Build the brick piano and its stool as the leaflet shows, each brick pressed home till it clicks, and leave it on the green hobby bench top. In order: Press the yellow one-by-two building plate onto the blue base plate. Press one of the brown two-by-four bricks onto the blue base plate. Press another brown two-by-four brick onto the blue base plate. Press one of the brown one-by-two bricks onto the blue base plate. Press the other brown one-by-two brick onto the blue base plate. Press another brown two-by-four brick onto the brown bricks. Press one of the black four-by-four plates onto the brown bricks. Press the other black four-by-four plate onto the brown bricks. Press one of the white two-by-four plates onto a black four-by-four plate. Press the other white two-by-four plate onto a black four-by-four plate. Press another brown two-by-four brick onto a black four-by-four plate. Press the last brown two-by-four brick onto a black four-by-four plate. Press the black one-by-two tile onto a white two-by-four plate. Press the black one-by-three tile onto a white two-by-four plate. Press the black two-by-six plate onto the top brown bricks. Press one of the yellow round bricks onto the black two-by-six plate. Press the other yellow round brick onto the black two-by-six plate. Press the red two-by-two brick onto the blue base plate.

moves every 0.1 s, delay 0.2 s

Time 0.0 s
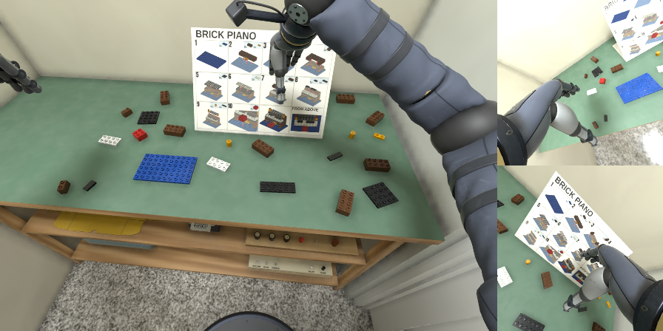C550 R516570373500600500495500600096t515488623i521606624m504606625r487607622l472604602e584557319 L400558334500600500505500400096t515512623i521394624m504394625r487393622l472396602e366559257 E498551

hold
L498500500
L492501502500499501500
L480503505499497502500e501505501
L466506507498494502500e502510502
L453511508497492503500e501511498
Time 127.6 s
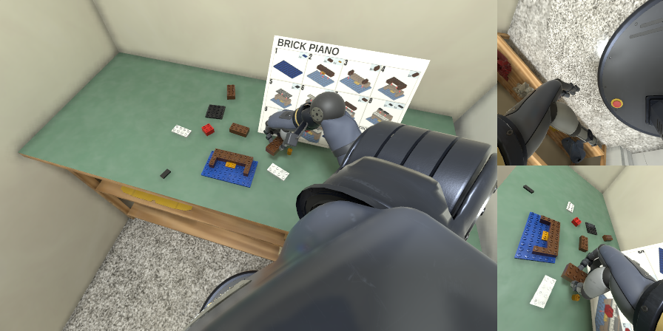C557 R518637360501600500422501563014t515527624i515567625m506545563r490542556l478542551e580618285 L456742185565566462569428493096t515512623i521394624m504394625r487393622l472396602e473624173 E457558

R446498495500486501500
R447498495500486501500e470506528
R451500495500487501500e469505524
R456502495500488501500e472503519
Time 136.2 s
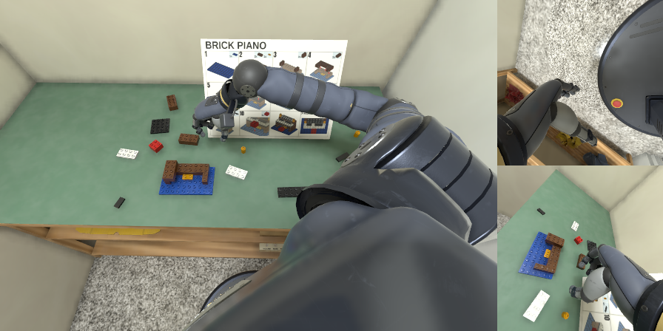C557 R475623355500600499404500527028t515517624i515577625m506543574r490540566l479539560e576589338 L456742185565566462569428493096t515512623i521394624m504394625r487393622l472396602e473624173 E457558

R524499508499515501500
R528498510499518501500
R530499510499519500500
R529499510499519500500
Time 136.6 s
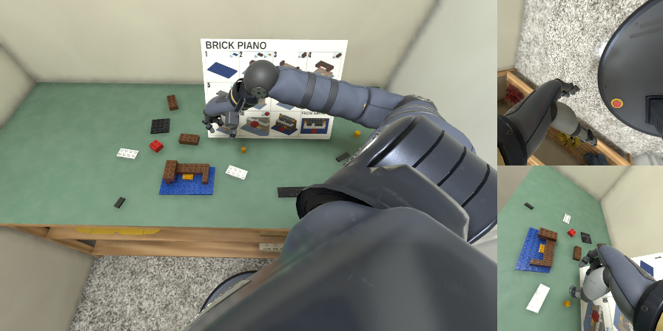C557 R482623358499600498409500542028t515517624i515577625m506543574r490540566l479539560e584585336 L456742185565566462569428493096t515512623i521394624m504394625r487393622l472396602e473624173 E457558

R529499510499519501500e521484488
R529498510499519501500
R529499510499519500500
R529499510499519500500
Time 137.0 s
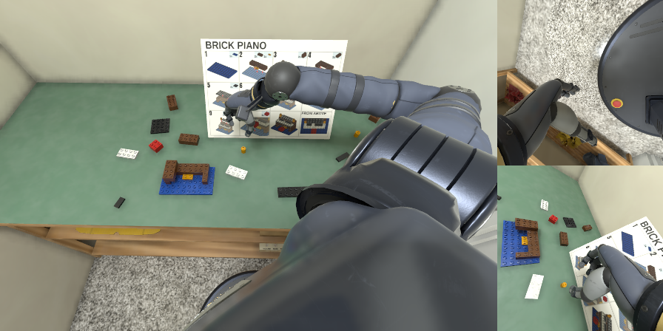C557 R495622363497600497425500566028t515517624i515577625m506543574r490540566l479539560e594576332 L456742185565566462569428493096t515512623i521394624m504394625r487393622l472396602e473624173 E457558

R530499510499519500500
R530499510500520500500
R530499510500520500500
R530499509500519501500
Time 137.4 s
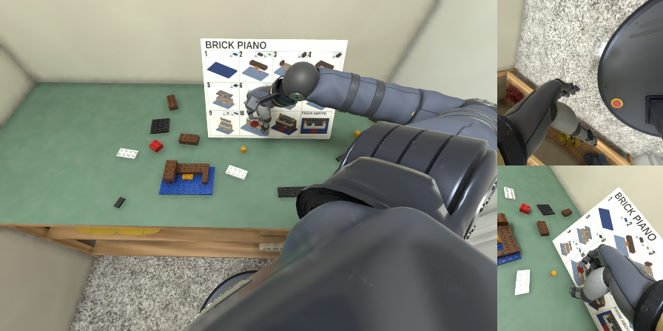C557 R507621367495600496447500585028t515517624i515577625m506543574r490540566l479539560e600578323 L456742185565566462569428493096t515512623i521394624m504394625r487393622l472396602e473624173 E457558

R529499509499519501500
R529499510499519501500
R529499510500519500500
R529499510500519500500
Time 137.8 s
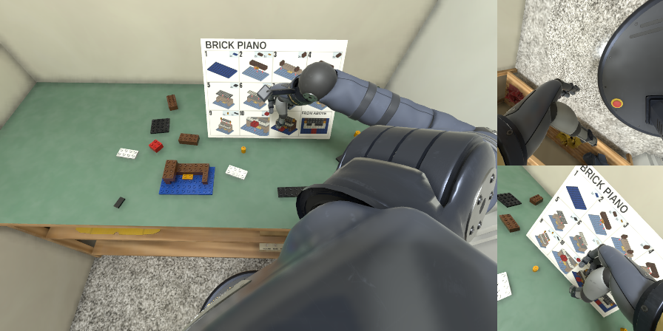C557 R520621372492600498473500596028t515517624i515577625m506543574r490540566l479539560e603585314 L456742185565566462569428493096t515512623i521394624m504394625r487393622l472396602e473624173 E457558

R529499510500519501500e501505489
R529499510500519501500
R529499510500519500500
R529499510500519501500
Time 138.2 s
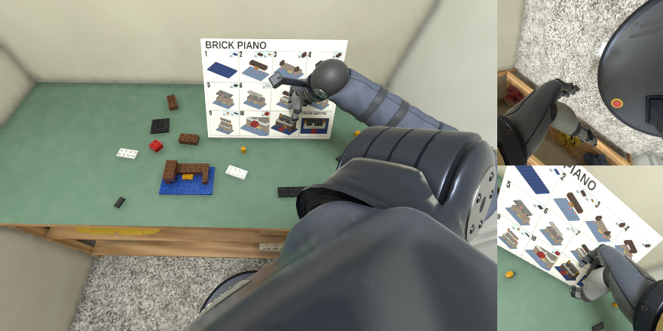C557 R533620376490599500502500600028t515517624i515577625m506543574r490540566l479539560e604589307 L456742185565566462569428493096t515512623i521394624m504394625r487393622l472396602e473624173 E457558

R529498510501520501500
R529499509501520501500
R529498509500519500500
R529498510500519500500e499501501
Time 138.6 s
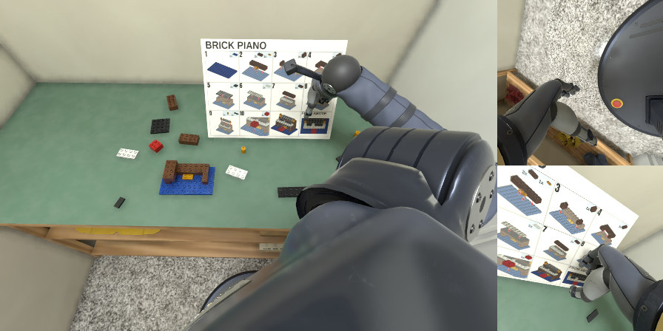C557 R545620381489599503530500595028t515517624i515577625m506543574r490540566l479539560e603592304 L456742185565566462569428493096t515512623i521394624m504394625r487393622l472396602e473624173 E457558

R528499510501519501500e499501501
R529499510501519501500
R529498510501519500500
R529498510501519500500
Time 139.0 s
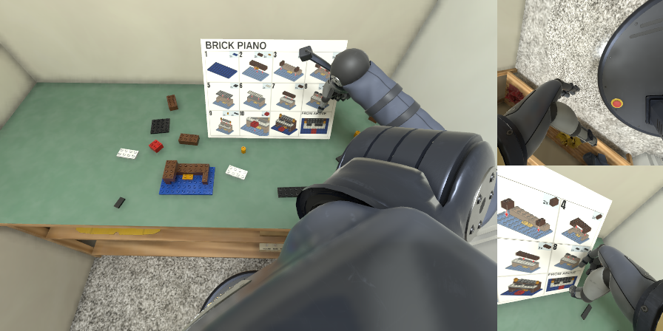C557 R558619385489599507556500583028t515517624i515577625m506543574r490540566l479539560e602594303 L456742185565566462569428493096t515512623i521394624m504394625r487393622l472396602e473624173 E457558

R529499510501519500500
R529499509501519501500e496500507
R528499509501519500500e498498508
R528498510501520500500e497498510
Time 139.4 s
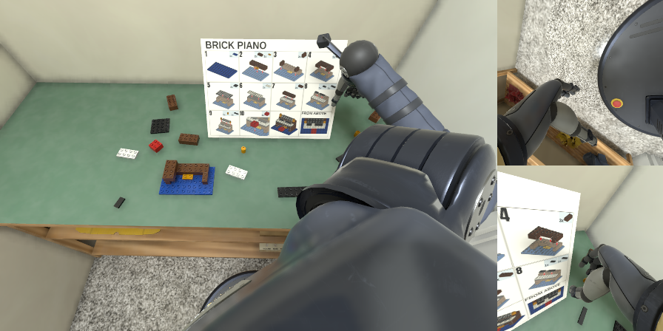C557 R571619390490599511577500564028t515517624i515577625m506543574r490540566l479539560e600595305 L456742185565566462569428493096t515512623i521394624m504394625r487393622l472396602e473624173 E457558

R529498510501520500500e496499511
R529499510501519500500e496498510
R528499510501519500500e496498511
R528498510502519500500e496496513
